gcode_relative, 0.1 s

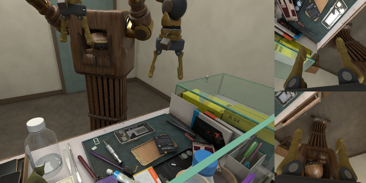R 362 45 324, 0 0 -100, 0 -100 0, 100. L 379 400 232, -2 -1 -100, 16 -99 0, 89. Camera 896 417 397, -88 -20 -42, -24 97 4

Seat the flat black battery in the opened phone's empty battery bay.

T2 G91 G1 X8.7 Y2.3 Z-18.8 A0.0 B-0.1 C2.1 S89.0
